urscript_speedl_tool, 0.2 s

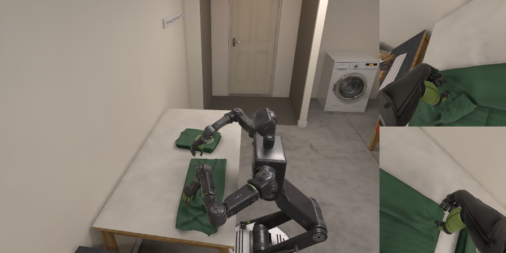R -8 1116 1564, 5 100 -1, -98 5 20, 35, tips 14 22 125, 21 72 125, 4 72 125, -13 72 121, -28 74 109. L -61 1138 1136, 5 100 1, 93 -5 37, 20, tips 15 -30 123, 21 -65 125, 4 -66 125, -12 -66 121, -28 -69 109. Base. Camera 1201, -3 49 87, 100 6 0

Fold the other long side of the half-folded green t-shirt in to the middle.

speedl(in_tool([-0.002, 0.000, 0.000, 0.00, 0.00, 0.00]), a=5) # right
rq_move(163) # right
set_thumb([0.000, 0.000, 0.000]) # right
set_index([0.000, 0.000, 0.000]) # right
set_middle([0.000, 0.000, 0.000]) # right
set_ring([0.000, 0.000, 0.000]) # right
set_little([0.000, 0.000, 0.000]) # right
speedl(in_tool([0.002, -0.004, 0.070, 0.00, 0.01, -0.15]), a=5) # left
rq_move(204) # left
set_thumb([0.003, -0.008, 0.003]) # left
set_index([0.000, 0.010, 0.002]) # left
set_middle([0.000, 0.000, 0.000]) # left
set_ring([0.000, 0.000, 0.000]) # left
set_little([0.000, 0.000, 0.000]) # left
set_base([0.000, 0.000, 0.00])
